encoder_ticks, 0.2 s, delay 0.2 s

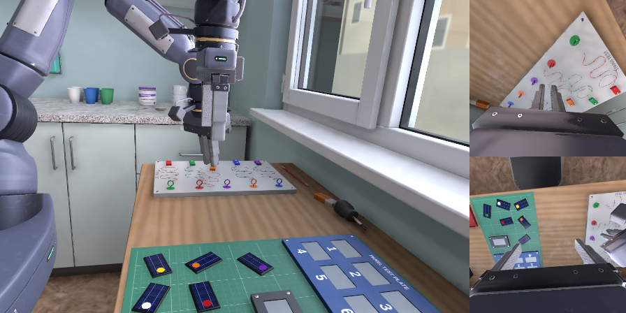R joints -51 41 -17 73 -5 79 39, 441 68 187, 0 0 -100, 0 100 0, 110. L joints -1 23 -1 106 -39 47 62, 475 272 66, 18 14 -97, -61 79 0, 12. Torso joints 436. Camera 358 -450 282, 23 94 -27, 97 -22 6
1467,2519,1860,2884,1990,2944,2491,110,2037,2306,2036,3256,1606,2580,2753,12,436

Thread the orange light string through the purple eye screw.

1467,2519,1860,2884,1990,2944,2491,110,2031,2339,2030,3247,1594,2558,2772,12,436
